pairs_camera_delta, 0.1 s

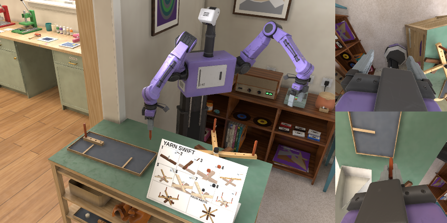R -95 86 1605, -4 87 49, 11 -49 87, 13. L 755 -57 1701, -3 87 49, -78 29 -56, 94. Base. Camera 1075, 3 -87 -50

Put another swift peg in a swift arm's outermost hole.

R: position x=+84 y=+7 z=-9 rotation rx=+0.4 ry=+2.3 rz=+1.0 grip=-13 | L: rotation rx=+0.0 ry=+0.0 rz=+0.1 | base forward=+0 left=+0 turn_left=+0.0
